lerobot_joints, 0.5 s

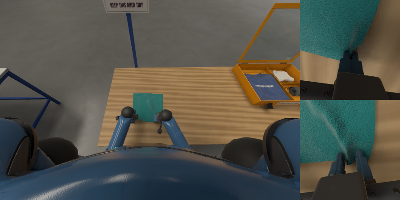R joints -29 -14 121 2 -93 29, 350 -59 20, 19 14 -97, 2 -99 -14, 26. L joints -19 -14 121 -4 -97 -71, 367 131 19, 18 0 -98, -98 -2 -18, 4. Torso joints 679. Base. Head 0 60. Camera 96 0 788, 50 0 -87, 0 -100 0
{"right_j1.pos": -28.8, "right_j2.pos": -14.4, "right_j3.pos": 120.9, "right_j4.pos": 1.8, "right_j5.pos": -93.0, "right_j6.pos": 28.7, "right_grip.pos": 27, "left_j1.pos": -19.1, "left_j2.pos": -14.3, "left_j3.pos": 121.1, "left_j4.pos": -3.6, "left_j5.pos": -97.1, "left_j6.pos": -70.8, "left_grip.pos": 5, "t1.pos": 678.8, "forward.pos": 0.0, "left.pos": 0.0, "turn_left.pos": 0.0, "pan.pos": 0.1, "tilt.pos": 60.1}

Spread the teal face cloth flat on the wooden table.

{"right_j1.pos": -27.0, "right_j2.pos": -15.2, "right_j3.pos": 121.1, "right_j4.pos": 2.2, "right_j5.pos": -92.4, "right_j6.pos": 27.0, "right_grip.pos": 44, "left_j1.pos": -19.1, "left_j2.pos": -14.1, "left_j3.pos": 120.9, "left_j4.pos": -3.6, "left_j5.pos": -97.3, "left_j6.pos": -70.8, "left_grip.pos": 0, "t1.pos": 678.7, "forward.pos": -0.1, "left.pos": 0.0, "turn_left.pos": 0.0, "pan.pos": 0.2, "tilt.pos": 60.0}
